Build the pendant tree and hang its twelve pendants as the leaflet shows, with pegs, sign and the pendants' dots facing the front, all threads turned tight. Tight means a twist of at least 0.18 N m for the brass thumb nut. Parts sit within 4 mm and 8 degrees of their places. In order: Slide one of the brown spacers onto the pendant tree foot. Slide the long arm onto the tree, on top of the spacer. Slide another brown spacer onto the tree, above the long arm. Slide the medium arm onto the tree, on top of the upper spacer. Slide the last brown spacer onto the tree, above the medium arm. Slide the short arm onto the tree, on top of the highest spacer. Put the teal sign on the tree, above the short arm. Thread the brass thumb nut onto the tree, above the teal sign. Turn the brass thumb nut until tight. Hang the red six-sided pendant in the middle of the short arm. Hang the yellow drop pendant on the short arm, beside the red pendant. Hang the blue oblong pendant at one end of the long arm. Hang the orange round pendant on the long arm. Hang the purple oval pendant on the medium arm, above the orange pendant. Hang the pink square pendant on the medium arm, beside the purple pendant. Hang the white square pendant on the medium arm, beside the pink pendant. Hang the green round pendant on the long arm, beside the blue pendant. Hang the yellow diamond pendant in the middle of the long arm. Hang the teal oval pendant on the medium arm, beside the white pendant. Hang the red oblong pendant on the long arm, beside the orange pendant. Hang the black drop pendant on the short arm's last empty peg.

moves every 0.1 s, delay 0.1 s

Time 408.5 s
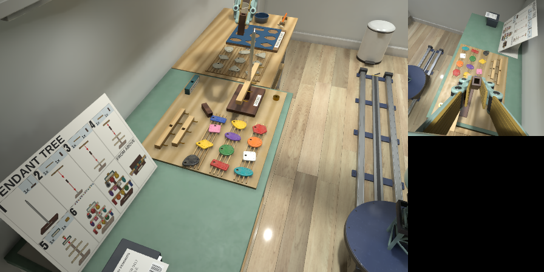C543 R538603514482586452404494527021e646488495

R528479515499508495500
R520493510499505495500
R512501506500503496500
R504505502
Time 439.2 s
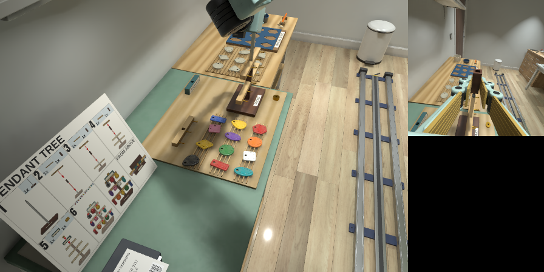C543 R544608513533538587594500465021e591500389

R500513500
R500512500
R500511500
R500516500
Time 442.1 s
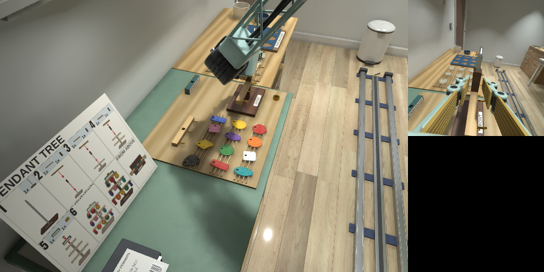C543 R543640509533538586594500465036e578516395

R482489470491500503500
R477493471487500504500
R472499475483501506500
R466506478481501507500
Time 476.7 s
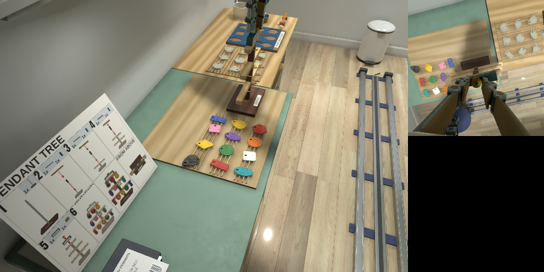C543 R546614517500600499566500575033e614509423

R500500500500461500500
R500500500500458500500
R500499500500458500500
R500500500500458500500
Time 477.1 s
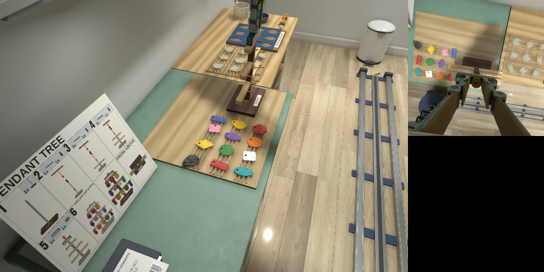C543 R546614517500600500518500598033e614509423

R500499500500458501500
R500500500500458501500
R500500500500458500500
R500500500500458500500
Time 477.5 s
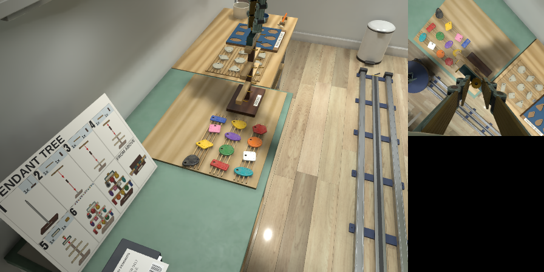C543 R546614517500600500459500591033e614509423

R499500500500458500500
R501499500500458500500
R500500500500458500500
R500500500500458500500
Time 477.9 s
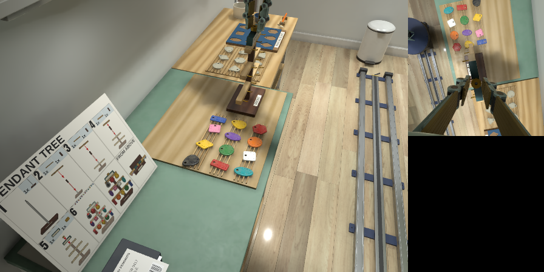C543 R546614517500600500414500552033e614509423

R500500500500458500500
R500500500500458500500
R500500500500458500500
R500500500500458500500
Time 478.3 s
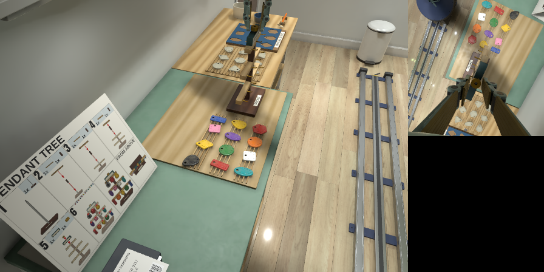C543 R546614517500600499400500494033e614509423

R500499500501458500500
R500500500501458500500
R500500500500458500500
R500500501500458500500
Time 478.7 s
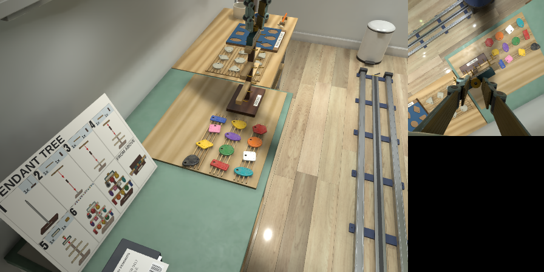C543 R546614517500600500422500438033e614508423

R500500501500458500500
R500499499500458500500
R500500500500458500500
R500500500500458500500
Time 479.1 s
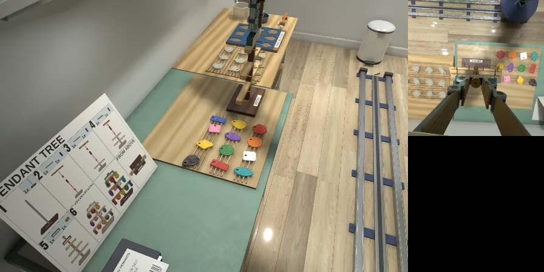C543 R546614517500600500471500404033e614509423

R500500500500458500500
R500500500500458500500
R500500500500458500500
R500499500500458500500
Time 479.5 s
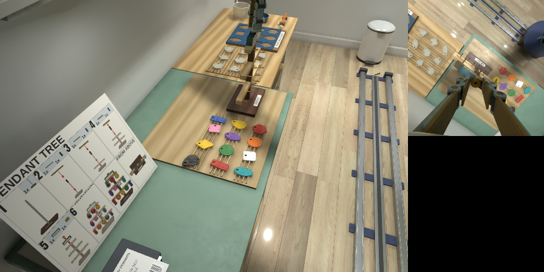C543 R546614517500600500531500405033e614509423

R500499500500458500500
R500500500500458500500
R500500500500458500500
R500500500500458500500
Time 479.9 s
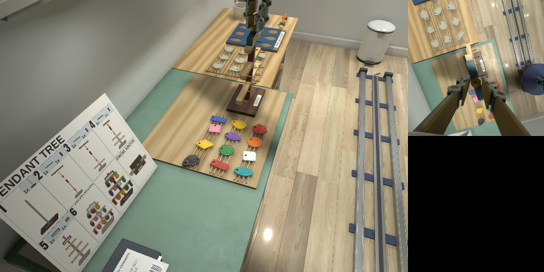C543 R546614517500600500580500439033e614509423

R500499500500458500500
R500500500500462500500
R500500500500469500500
R500500500500479500500
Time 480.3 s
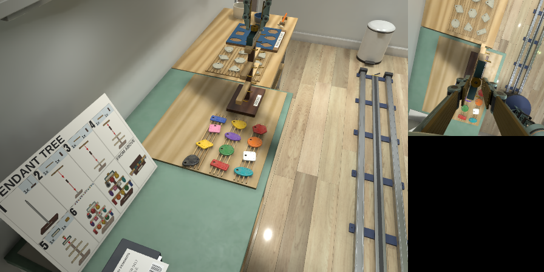C543 R546613517500600500600500492033e614509423

hold
R500500500500498500500
hold
R500500500500500500484
hold
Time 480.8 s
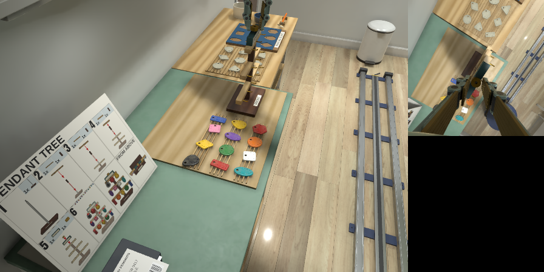C543 R546613517500600500600500505033e614509423

hold
hold
hold
hold
R500500500500517500490
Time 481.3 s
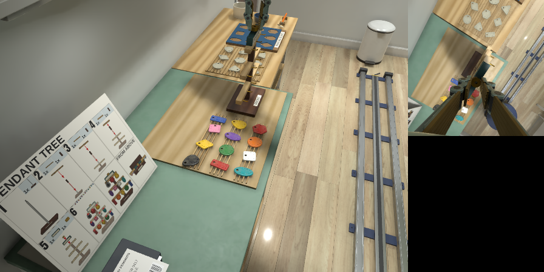C543 R546613517500600500600500506025e614509423

R500500500500534500500
R500500500500543500500
R500500500500542500500
R500500500500542500500
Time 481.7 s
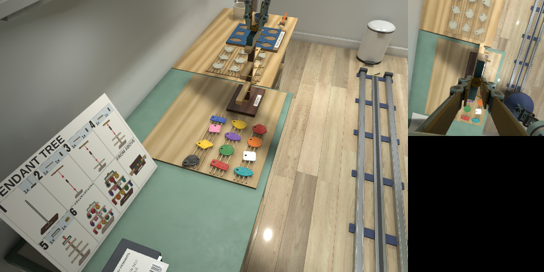C543 R546613517500600500592500460025e614509423

R500500500500542500500
R500500500500542500500
R500500500500542500500
R500500500500542500500
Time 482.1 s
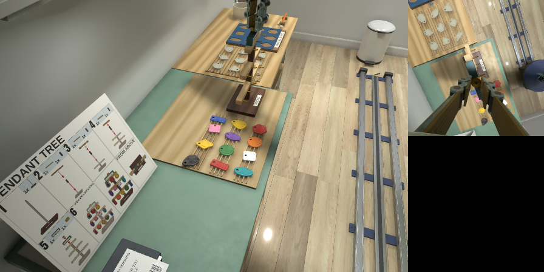C543 R546613518500600500553500415025e614509423

R500500499500542500500
R500500499500542500500
R500500499500543500500
R500500500500543500500
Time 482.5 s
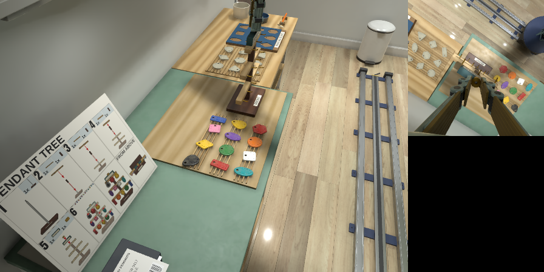C543 R546614518500600500495500400025e614509423

R500500499500542500500
R500500499500542500500
R500500499500542500500
R500500499500542500500
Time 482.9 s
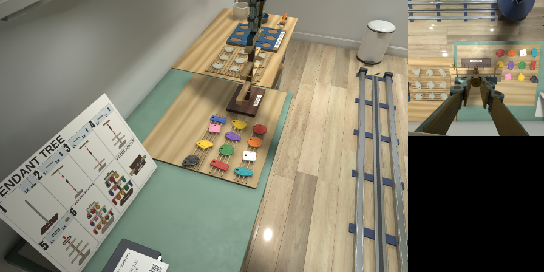C543 R546614518500600500439500421025e614508423

R500500499499542500500
R500500499499542500500
R500500499499542500500
R500500499500542500500
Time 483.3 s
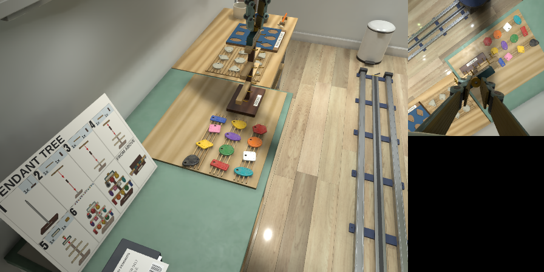C543 R546614518500600500405500470025e614509423

R500500499500542500500
R500500499500542500500
R500500499499543500500
R499500499499542500500
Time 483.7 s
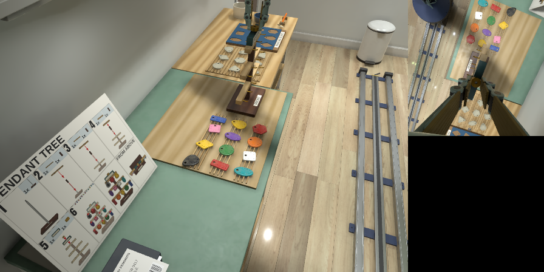C543 R546614518500600500405500530025e614509423

R499500499500542500500
R499500499500542500500
R499500499500542500500
R499500499500542500500
